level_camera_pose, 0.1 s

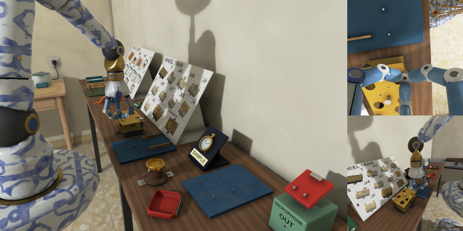R -208 351 825, 0 100 -1, -97 0 23, 13, tips 0 -15 133, 12 7 132, -13 7 133. Base. Camera 1303, 0 38 92, 100 1 0
R448588456500600499403500523013t500500500i500500500m500500500 B500500500

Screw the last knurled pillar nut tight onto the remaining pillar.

R446588464500600500400500497000t500504498i496496497m506497497
